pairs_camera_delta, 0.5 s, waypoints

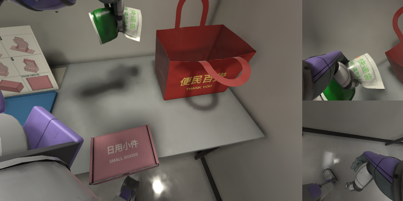R 221 715 495, -56 28 78, 74 59 32, 45, tips 15 17 124, 21 77 125, 4 77 125, -13 77 122. L -112 -276 418, -6 35 93, 22 92 -33, 23, tips 15 -24 124, 20 -52 125, 4 -71 125, -13 -56 121. Base. Head 32 54. Camera 1255, 0 -58 -81

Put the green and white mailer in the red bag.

R: position x=+0 y=+1 z=+0 rotation rx=+0.1 ry=+0.0 rz=+0.0 grip=-1 thumb thumb_x=+0 thumb_y=+0 thumb_z=+0 middle middle_x=+0 middle_y=+0 middle_z=+0 ring ring_x=+0 ring_y=+0 ring_z=+0 | L: position x=+0 y=+0 z=-1 rotation rx=+0.1 ry=+0.1 rz=+0.0 grip=-1 thumb thumb_x=+0 thumb_y=-2 thumb_z=+0 index index_x=+0 index_y=+1 index_z=+0 ring ring_x=+0 ring_y=+0 ring_z=+0 | base forward=+89 left=-68 turn_left=-13.6
